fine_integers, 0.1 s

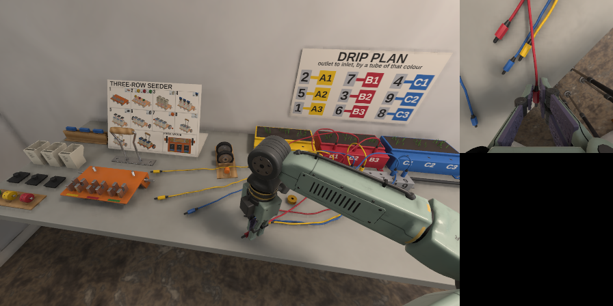R 546 -3 52, -4 5 -100, -78 -63 0, 11. Base. Head 9 38. Camera 241 14 547, 78 12 -62, 16 -99 0
54647,-306,5213,-28062,13396,881,1122,0,0,0,1585,6646

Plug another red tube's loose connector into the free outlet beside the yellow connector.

54647,-306,6313,-28085,13400,939,44,-9,-3,-1,1587,6646
